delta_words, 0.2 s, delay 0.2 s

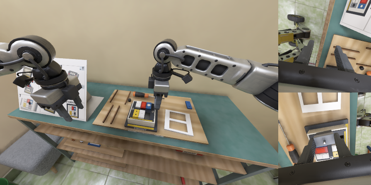R 80 281 298, 0 100 0, -13 0 -99, 43. L -238 264 226, 0 100 0, 18 0 98, 49. Base. Camera 1207, 0 61 79, 100 0 0

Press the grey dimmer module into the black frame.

R left 42 down 21 near 29 cw 3 close 10 L right 0 B500500500
